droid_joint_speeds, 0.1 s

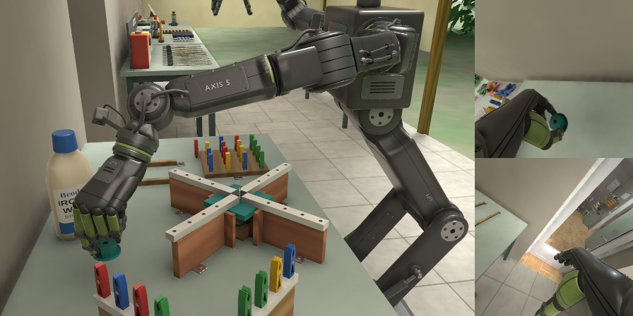R joints 101 81 -47 114 -87 107 -148, 352 -382 383, 0 0 -100, 100 0 0, 96, tips 15 -12 123, 21 106 124, 4 106 125, -13 107 122, -28 104 102. L joints 95 51 -114 48 73 -54 61, 618 573 94, 1 0 -100, -61 -79 -1, 13, tips 15 -27 124, 16 -67 125, 6 -44 66, -10 -40 58, -21 -40 53. Torso joints 428. Base. Camera 456 1151 464, -7 -92 -38, -100 8 0

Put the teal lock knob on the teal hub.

[0.00, 0.00, 0.00, 0.00, 0.00, 0.00, 0.00, 0.00, 0.000, 0.000, 0.000, 0.000, 0.000, 0.000, 0.000, 0.000, 0.000, 0.000, 0.000, 0.000, 0.000, 0.000, 0.000, 0.18, 0.03, 0.10, 0.01, -0.01, -0.21, -0.15, 1.00, 0.000, 0.000, 0.000, 0.000, 0.000, 0.000, 0.000, 0.000, -0.015, 0.000, 0.000, 0.000, -0.002, -0.005, -0.012, 0.000, 0.000, 0.000, 0.00]
